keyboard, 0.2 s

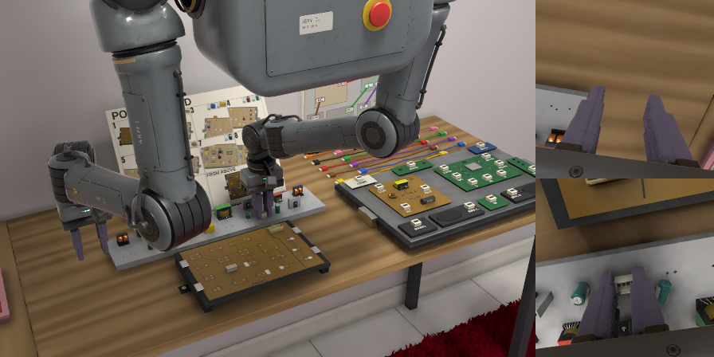R -30 825 1315, 0 100 0, -90 0 -44, 17. L -380 747 1058, 0 100 0, -89 0 -45, 40. Base. Camera 840, -1 49 87, 100 2 0

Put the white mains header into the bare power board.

R> r7 x17
